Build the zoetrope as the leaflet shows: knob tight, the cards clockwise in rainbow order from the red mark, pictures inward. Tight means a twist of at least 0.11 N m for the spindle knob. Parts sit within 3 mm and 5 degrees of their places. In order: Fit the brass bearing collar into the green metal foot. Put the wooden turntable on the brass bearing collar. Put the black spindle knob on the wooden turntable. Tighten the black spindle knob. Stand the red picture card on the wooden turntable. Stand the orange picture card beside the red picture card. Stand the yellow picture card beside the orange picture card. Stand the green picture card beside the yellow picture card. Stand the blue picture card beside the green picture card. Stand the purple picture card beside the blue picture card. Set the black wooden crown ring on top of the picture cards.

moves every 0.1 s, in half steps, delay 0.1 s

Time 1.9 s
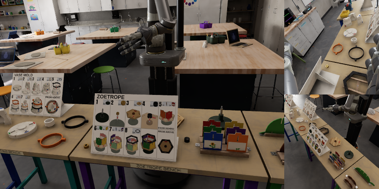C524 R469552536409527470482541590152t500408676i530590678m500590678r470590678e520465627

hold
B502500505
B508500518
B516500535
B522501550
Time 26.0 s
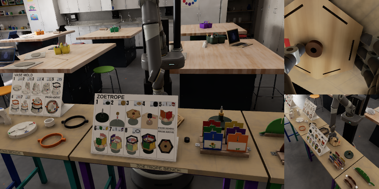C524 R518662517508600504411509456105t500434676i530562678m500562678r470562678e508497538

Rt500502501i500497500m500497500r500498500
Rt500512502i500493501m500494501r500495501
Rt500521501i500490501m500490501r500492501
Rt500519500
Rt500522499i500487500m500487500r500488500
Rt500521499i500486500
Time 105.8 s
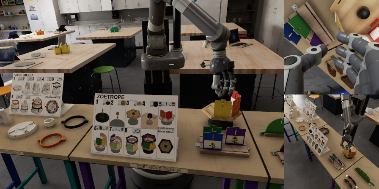C524 R590609479513597481582500557015t500480676i530518678m500518678r470518678e523486549

R479506477489576476500e534472541
R481506473493578474500
R477508471499580472500
R477508471503580472500
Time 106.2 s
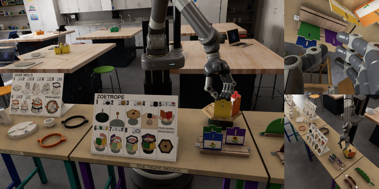C524 R585610473516593468599483500015t500480676i530518678m500518678r470518678e529482555

R477508469509582472500
R479510469513582473500
R479518469515580475500
R479522469517580477500
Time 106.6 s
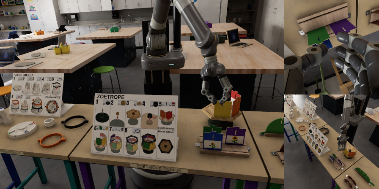C524 R581612467515593466579468447015t500480676i530518678m500518678r470518678e532483555

R479526471521580483500
R481532469526578487500
R483538469528576491500
R483542471528574497500
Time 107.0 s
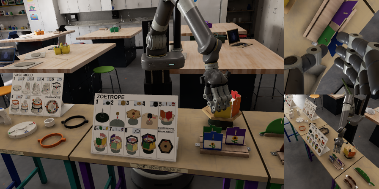C524 R576620459507597479521478405015t500480676i530518678m500518678r470518678e540492545

R485546475526566501500
R487548478522554503500
R491550484514534503500
R496554492506516504500
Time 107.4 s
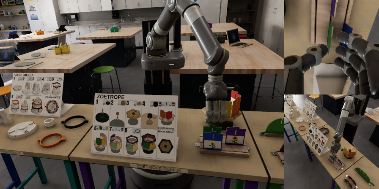C524 R573631454500600494480494402015t500480676i530518678m500518678r470518678e547505535

R498550500500506502500
R500540500
R498524500
R498512500
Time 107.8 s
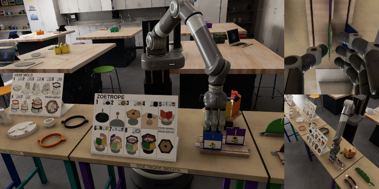C524 R573640454499600495478495403015t500480676i530518678m500518678r470518678e549511532

hold
R500500500
hold
hold
R500500502496500500500t500506500i500496500m500494500r500495500
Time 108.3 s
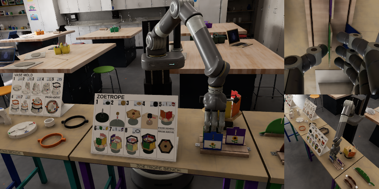C524 R573641454499600495478494403015t500480676i530518678m500518678r470518678e549511532

R500500504492500502500
R502498504490500502500t500506500i500495500m500494500r500494500
R502498504492500502500t500506499i500495500m500494499r500494499
R500500502494500502500t500506500i500495500m500494500r500494500
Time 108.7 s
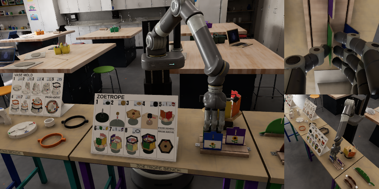C524 R573641455497599488478488403001t500487676i530513678m500511678r470511678e551508534

R500496500t500501500i500495500
R500474500t500502499i500499500m500499499r500499499
R500452500t500508496i500498499m500497498r500497498
R500438502500498500500t500514494i500496498m500495497r500495497
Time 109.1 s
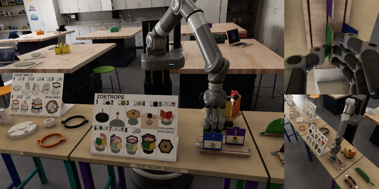C524 R573635455497599487478486403000t500487676i530511678m500510678r470510678e551505537

R500436506500492498500t500516493i500493497m500492497r500493497
R499442520494476498500
R497448534486458499500i500492496r500493497
R496456550482440499500m500491496
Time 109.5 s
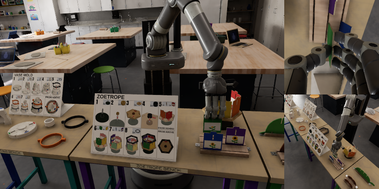C524 R573624458500598483491483402000t500489676i530511678m500510678r470509678e547497542

R496464558480428501500
R496470562482422507500
R499474566484418513500
R499478566489418518500
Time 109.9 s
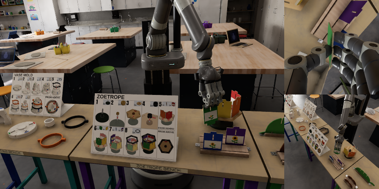C524 R573615472511595470553469421000t500489676i530510678m500510678r470510678e533481557

R499480566495418522500
R498484562503420522500
R498490558509422520500
R498494552515426513500
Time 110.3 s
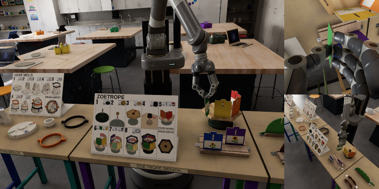C524 R572611487513597477593480469000t500489676i530510678m500510678r470510678e525477564

R500498546520432509500
R502504540524440507500
R507508536524450503500
R523518527516468501500
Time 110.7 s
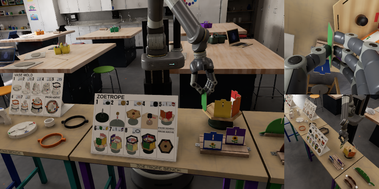C524 R572611496513599495599487509000t500489676i530510678m500510678r470510678e520478561

R537528517508486500500
R538530511504496500500
R532524505
R520514503
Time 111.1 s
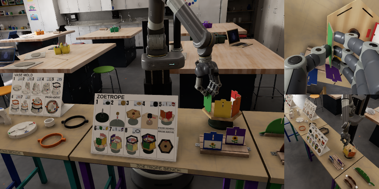C524 R580618500513599503597487519000t500489676i530510678m500510678r470510678e522483552

R510506504
hold
hold
hold
hold
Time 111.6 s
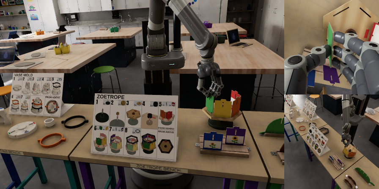C524 R582619500513599502597487519000t500489676i530510678m500510678r470510678e522484552

R500502502500500502500
hold
R500502502498500502500
R498504502
R498506502
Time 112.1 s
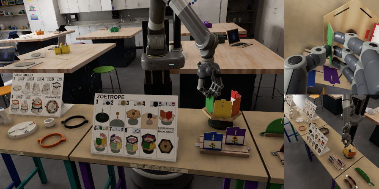C524 R582619501512599502597488519000t500489676i530510678m500510678r470510678e523484552

R500508500
R500510498
R500508500
R500508500
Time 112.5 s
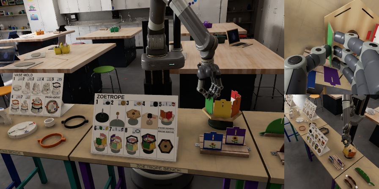C524 R581621501511599502597488519000t500489676i530510678m500510678r470510678e524484551

R500510500
R500510500
R500506500
R500502500
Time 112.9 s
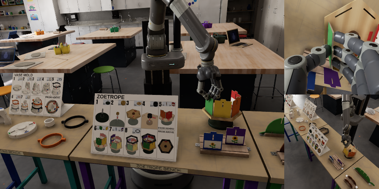C524 R582623501511599502597488519000t500489676i530510678m500510678r470510678e524485550

hold
hold
hold
Rt500509496i500496499m500495498r500495498
Rt500501500i500499500m500499500r500499500
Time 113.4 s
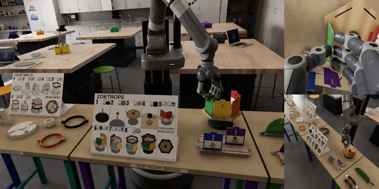C524 R582623501511599502597488519000t500489676i530510678m500510678r470510678e524485550

Rt500499500i500501500m500501500r500501500
Rt500498500i500502500m500502500r500503500
Rt500497499i500504499m500504499r500504499
Rt500493500i500506500m500506500r500506500
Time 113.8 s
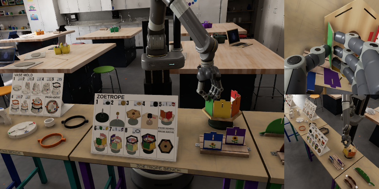C524 R582623501511599502597488519002t500487676i530512678m500512678r470512678e524485550

Rt500493500i500507500m500506500r500506500
Ri500504500
hold
hold
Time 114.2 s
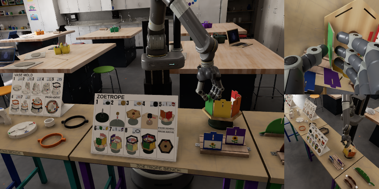C524 R582623501511599502597488519014t500480676i530518678m500517678r470518678e524485550

hold
hold
hold
R500474500t500501500i500499501r500499500
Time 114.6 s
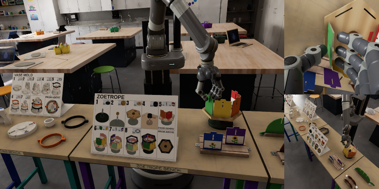C524 R582623501511599502597488519015t500479676i530518678m500518678r470518678e524485550

R500448500
R498438498498504500500
R496442490494512500500
R493462470486532497500
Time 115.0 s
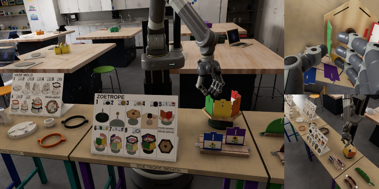C524 R581612500512599500598489517015t500480676i530518679m500518678r470517678e523480558

R490484452480552493500
R486500441478562489500
R485508435477566485500
R485514427483572481500
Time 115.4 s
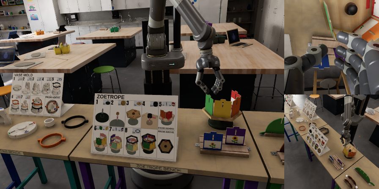C524 R579609488514597480596482479014t500480676i530517679m500518678r470517678e527477563

R485518421489578476500
R483526415497582474500
R483530413503582474500
R481534411511580480500
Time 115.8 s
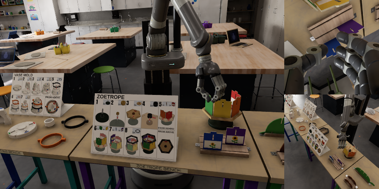C524 R576614470514593467562466430014t500480676i530517679m500518678r470517678e534483555

R483538413521578483500
R487540420526572489500
R487540428530564497500
R490540438530554503500
